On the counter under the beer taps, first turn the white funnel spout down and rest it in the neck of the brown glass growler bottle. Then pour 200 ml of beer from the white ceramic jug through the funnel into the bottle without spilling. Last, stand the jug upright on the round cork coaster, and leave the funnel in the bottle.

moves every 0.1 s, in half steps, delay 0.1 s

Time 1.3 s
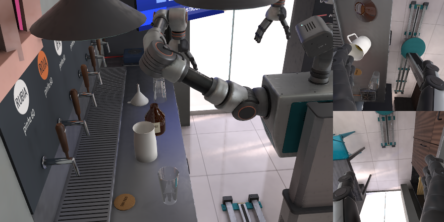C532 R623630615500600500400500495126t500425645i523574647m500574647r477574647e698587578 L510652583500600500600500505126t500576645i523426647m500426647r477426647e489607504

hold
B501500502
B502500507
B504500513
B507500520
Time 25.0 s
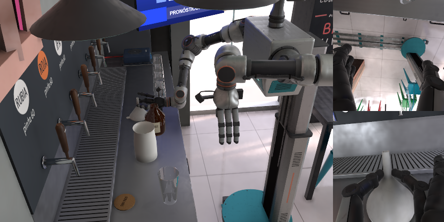C532 R453733647400500494494500600012t500483644i523586642m500512646r477588641e533668701 L542652466500600500493500600126t500576645i523426647m500426647r477426647e621594440

R500464500503500500500e494474511
R501448499507500502500e493462515
R503432494520498503500e494456520
R504420490534498506500e491444520
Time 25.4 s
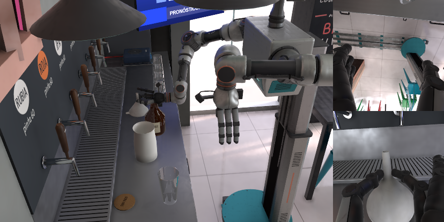C532 R453724646400500494494495600012t500483644i523585642m500512646r477588641e532663704 L542652466500600500493500600126t500576645i523426647m500426647r477426647e621594440

R509416489549496508500
R512420483562494510500e500450520
R515432478570496513500e500460514
R518444475575496514500e500472508
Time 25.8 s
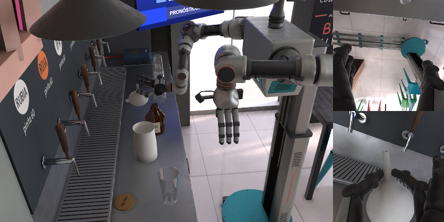C532 R455706643401498490492455589012t500483644i523585642m500512646r477588641e531650709 L542652466500600500493500600126t500576645i523426647m500426647r477426647e621594440

R518460472576496516500e499486501
R519472471576496519500e499496499
R520480469576496519500e495498491
R523484469576498519500e493498490
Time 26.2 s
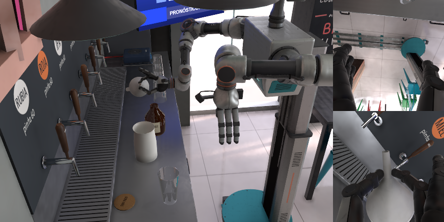C532 R460697636401494485498412548012t500483644i523585642m500512646r477588641e531646709 L542652466500600500493500600126t500576645i523426647m500426647r477426647e621594440

R523486467575498520500e496504493
R523488467575498520500e492498489
R523490467575498520500e493500490
R525492465575500520500e493506487
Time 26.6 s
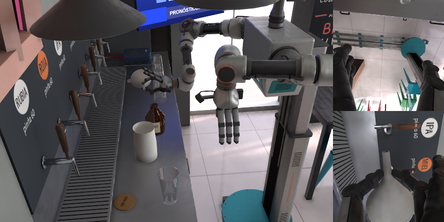C532 R465694629403491479511401491012t500483644i523585642m500512646r477588641e529646707 L542652466500600500493500600126t500576645i523426647m500426647r477426647e621594440

R526496464574502523500e492512483
R526500461574500526500e488510476
R526502461573500527500e488510476
R526504461572502526500e492516480
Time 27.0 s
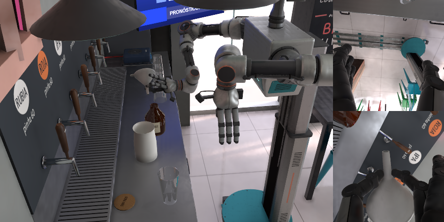C532 R470694620404488473526426439012t500483644i523585642m500512646r477588641e527647704 L542652466500600500493500600126t500576645i523426647m500426647r477426647e621594440

R528508462572502526500e491514476
R528510462570502527500
R523512467560502523500
R518512472549502519500
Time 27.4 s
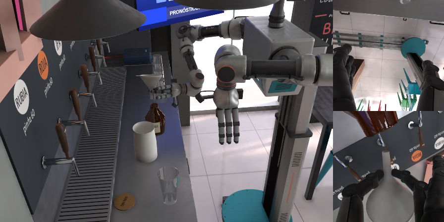C532 R476696612406486468535474410012t500483644i523585642m500512646r477588641e524650697 L542652466500600500493500600126t500576645i523426647m500426647r477426647e621593440

R513510482535502513500
R509508489521500508500
R504506496510500504500
R501502499
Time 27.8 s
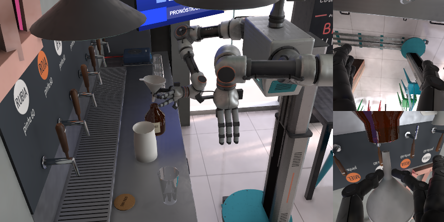C532 R479698608407486465535499406012t500483644i523585642m500512646r477588641e521649691 L542652466500600500493500600126t500576645i523426647m500426647r477426647e621593440

hold
hold
R500506500
R500514500
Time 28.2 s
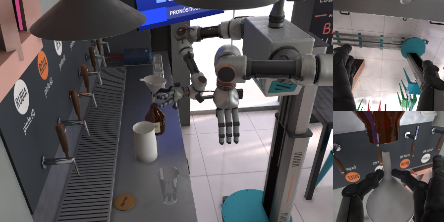C532 R479698608407486465535500406012t500483644i523585642m500512646r477588641e521649691 L542652466500600500493500600126t500576645i523426647m500426647r477426647e621594440

R500524500
R499530501e499516487
R497532500
R493528498
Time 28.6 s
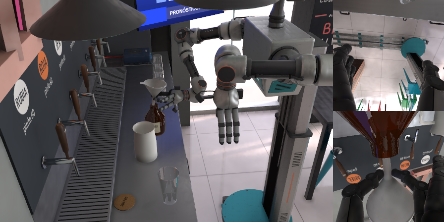C532 R479703608407486465535500406012t500483644i523585642m500512646r477588641e521652689 L542652466500600500493500600126t500576645i523426647m500426647r477426647e621594440

R492526497
R493524496
R494516497
R496510498
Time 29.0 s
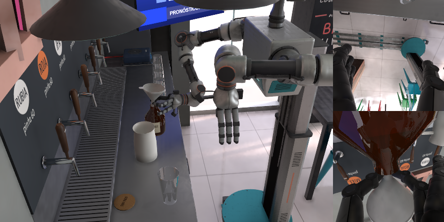C532 R477709607407486465535500406012t500483644i523585642m500512646r477588641e521656687 L542652466500600500493500600126t500576645i523426647m500426647r477426647e621594440

hold
hold
hold
R501500501498500507500
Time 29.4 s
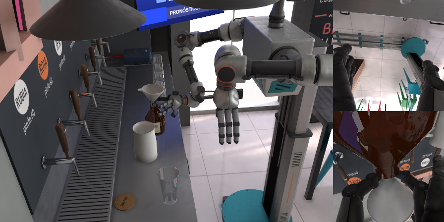C532 R477710607407486465535500406012t500483644i523585642m500512646r477588641e521657687 L542652466500600500493500600126t500576645i523426647m500426647r477426647e621594440

R503500503495500513500t500512496m500483493r500501499e508526500
R504500502496500510500t500504499m500494498r500501500
R501500501t500499500m500501500
Rt500499500r500501499
